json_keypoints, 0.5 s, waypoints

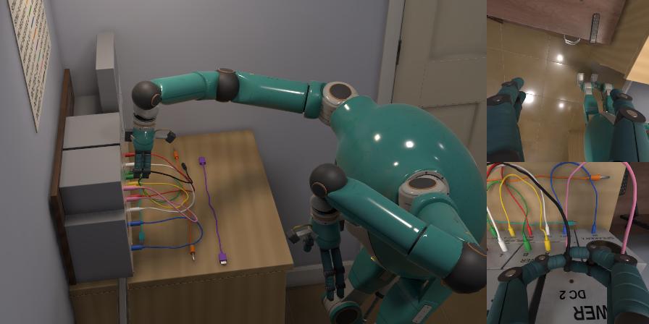R 657 -213 221, 16 0 -99, 13 99 2, 4, tips 0 -11 128, 12 10 129, -12 9 130. L 366 311 262, 0 0 -100, 0 -100 0, 126, tips 0 75 145, 12 -74 147, -12 -74 147. Base. Camera 847 1272 1305, -25 -77 -58, -95 31 -1
{"right": {"points": [637.0, -212.9, 339.7, 655.1, -225.1, 221.2, 658.2, -201.4, 221.6], "thumb": [0.0, -11.3, 128.3], "index": [11.5, 10.0, 129.4], "middle": [-11.5, 9.5, 130.2]}, "left": {"points": [365.5, 311.0, 381.7, 365.9, 237.8, 261.8, 365.5, 383.9, 261.6], "thumb": [0.0, 75.1, 145.4], "index": [11.5, -74.0, 146.6], "middle": [-11.5, -74.0, 146.6]}, "base": [0.0, 0.0, 0.000]}

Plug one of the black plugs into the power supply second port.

{"right": {"points": [639.2, -209.2, 339.2, 657.8, -219.7, 220.7, 660.4, -199.8, 221.0], "thumb": [0.0, 3.6, 117.3], "index": [11.5, -1.9, 121.4], "middle": [-11.5, -2.6, 124.2]}, "left": {"points": [365.6, 311.3, 381.4, 366.0, 238.1, 261.5, 365.6, 384.2, 261.3]}}
